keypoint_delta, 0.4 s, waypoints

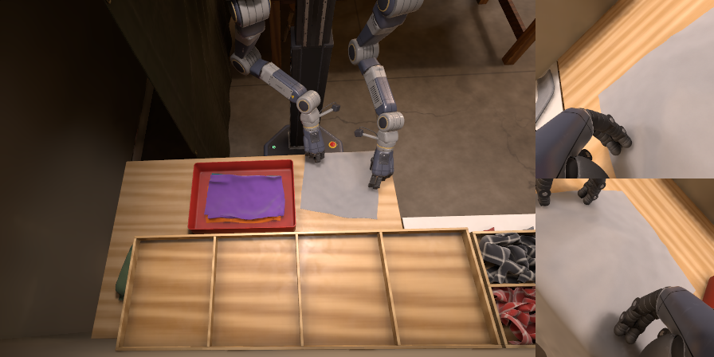R 129 1106 609, -3 99 10, 25 11 -96, 32, tips 15 23 124, 24 71 125, 7 70 126, -10 40 66, -22 39 59. L 345 1118 499, 0 100 -2, 11 2 99, 60, tips 15 -9 124, 24 -84 126, 6 -84 126, -10 -41 66, -21 -39 59. Base. Camera 1134, -5 91 41, 100 6 0

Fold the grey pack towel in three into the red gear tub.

R500500501500500502502500494t500500500i500500500m500500500r500500500l501500500 L500503501500500495500500504t499498500i500500500m500500499r500500499l499500500 B500500500
